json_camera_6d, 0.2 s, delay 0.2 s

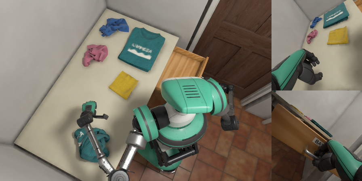R 533 -42 1617, -53 5 85, -72 -55 -42, 0, tips 15 37 124, 22 51 124, 4 50 123, -13 51 123, -28 58 110. L -255 126 1218, -2 37 93, 8 93 -37, 28, tips 15 -25 124, 21 -68 125, 4 -69 125, -13 -68 122, -27 -71 109. Base. Camera 2187, 2 -35 -93
{"right": {"position": [0.533, -0.042, 1.617], "rotation": [-0.443, 0.834, -0.329, -0.725, -0.549, -0.417], "gripper": 0.000, "thumb": [0.015, 0.037, 0.124], "index": [0.022, 0.051, 0.124], "middle": [0.004, 0.050, 0.123], "ring": [-0.013, 0.051, 0.123], "little": [-0.028, 0.058, 0.110]}, "left": {"position": [-0.255, 0.126, 1.218], "rotation": [0.996, -0.070, 0.049, 0.083, 0.927, -0.366], "gripper": 0.028, "thumb": [0.015, -0.025, 0.124], "index": [0.021, -0.068, 0.125], "middle": [0.004, -0.069, 0.125], "ring": [-0.013, -0.068, 0.122], "little": [-0.027, -0.071, 0.109]}, "base": [0.000, 0.000, 0.000]}

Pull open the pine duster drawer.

{"right": {"position": [0.534, -0.042, 1.616], "rotation": [-0.444, 0.833, -0.330, -0.724, -0.551, -0.415], "gripper": 0.020, "thumb": [0.015, 0.028, 0.124], "index": [0.021, 0.063, 0.125], "middle": [0.004, 0.063, 0.125], "ring": [-0.012, 0.063, 0.122], "little": [-0.027, 0.066, 0.110]}, "left": {"position": [-0.255, 0.126, 1.218], "rotation": [0.996, -0.070, 0.049, 0.083, 0.927, -0.365], "gripper": 0.028, "thumb": [0.015, -0.025, 0.124], "index": [0.021, -0.069, 0.126], "middle": [0.004, -0.068, 0.125], "ring": [-0.013, -0.068, 0.122], "little": [-0.027, -0.070, 0.109]}, "base": [0.000, 0.000, 0.000]}
